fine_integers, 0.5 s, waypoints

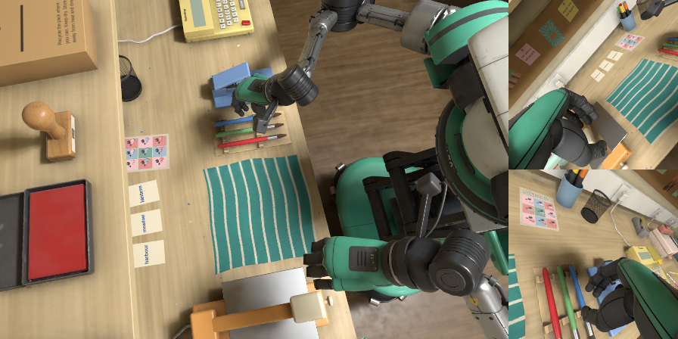R 555 -212 851, 0 0 -100, 73 -69 0, 21, tips 15 29 124, 24 65 126, 6 65 125, -10 40 67, -22 39 60. L 465 170 1013, 0 0 -100, -96 26 0, 33, tips 15 -23 124, 21 -71 125, 4 -71 125, -12 -72 122, -27 -74 109. Base. Camera 613 224 1651, -5 -34 -94, -99 15 0
55461,-21235,85099,-28854,-12413,7,2110,1516,2889,12448,2370,6528,12555,592,6469,12544,-990,4033,6656,-2161,3884,5992,46528,16977,101292,-19039,24956,-46,3346,1511,-2293,12405,2091,-7134,12527,411,-7143,12517,-1240,-7182,12164,-2735,-7360,10931,0,0,0

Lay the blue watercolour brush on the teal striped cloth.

54017,-21719,83358,-31238,-2152,25,2110,1519,2829,12459,2386,6480,12475,592,6483,12550,-993,4069,6574,-2143,3884,6001,46524,16981,101305,-19040,24957,-52,3346,1523,-2262,12411,2088,-7151,12530,415,-7151,12517,-1243,-7177,12168,-2727,-7379,10928,-5,-5,-1
